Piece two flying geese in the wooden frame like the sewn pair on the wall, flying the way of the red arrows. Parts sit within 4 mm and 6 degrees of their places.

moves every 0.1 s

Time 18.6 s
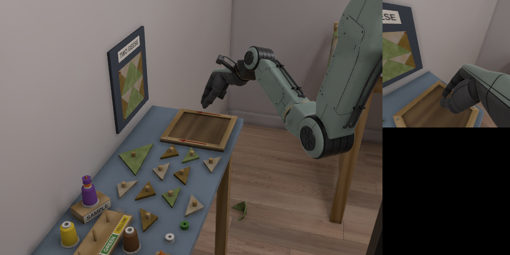C531 R514667558449585492489503599000t520545648i522568650m508552590r486549580e580633453

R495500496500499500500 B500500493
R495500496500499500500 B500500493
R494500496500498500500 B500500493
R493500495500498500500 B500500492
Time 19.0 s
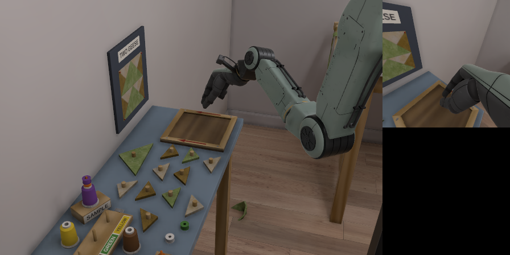C531 R515667558449585492489502599000t520545648i522568650m508552590r486549580e580633453

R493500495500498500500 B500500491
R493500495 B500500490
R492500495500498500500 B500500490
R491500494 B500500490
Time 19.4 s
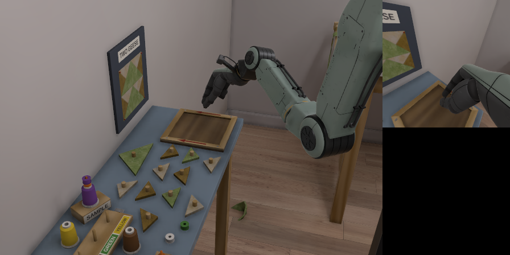C531 R515667559449586492489502599000t520545648i522568650m508552590r486549580e580633453

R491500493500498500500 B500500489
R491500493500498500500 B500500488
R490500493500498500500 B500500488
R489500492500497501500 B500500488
